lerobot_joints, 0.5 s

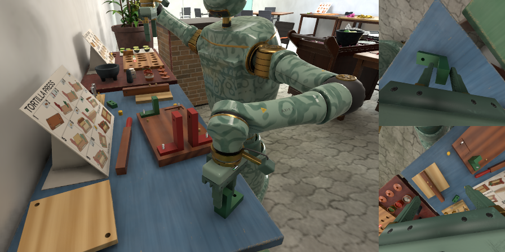R joints 151 55 -91 115 -104 143 -133, 373 -243 333, 0 0 -100, 57 82 0, 110. L joints 105 78 -91 92 124 -108 -24, 491 499 61, 0 0 -100, 95 30 0, 40. Torso joints 200. Base. Camera 731 789 483, -40 -76 -51, -88 48 -3
{"right_j1.pos": 150.8, "right_j2.pos": 54.8, "right_j3.pos": -90.6, "right_j4.pos": 115.4, "right_j5.pos": -104.2, "right_j6.pos": 142.5, "right_j7.pos": -133.2, "right_grip.pos": 100, "left_j1.pos": 104.7, "left_j2.pos": 78.1, "left_j3.pos": -91.1, "left_j4.pos": 92.3, "left_j5.pos": 124.4, "left_j6.pos": -107.9, "left_j7.pos": -23.9, "left_grip.pos": 37, "t1.pos": 200.2, "forward.pos": 0.0, "left.pos": 0.0, "turn_left.pos": 0.0}

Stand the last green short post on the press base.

{"right_j1.pos": 150.8, "right_j2.pos": 54.8, "right_j3.pos": -90.6, "right_j4.pos": 115.3, "right_j5.pos": -104.2, "right_j6.pos": 142.5, "right_j7.pos": -133.2, "right_grip.pos": 100, "left_j1.pos": 104.7, "left_j2.pos": 78.0, "left_j3.pos": -91.1, "left_j4.pos": 92.2, "left_j5.pos": 124.4, "left_j6.pos": -107.8, "left_j7.pos": -23.9, "left_grip.pos": 0, "t1.pos": 200.2, "forward.pos": 0.0, "left.pos": 0.1, "turn_left.pos": 0.0}
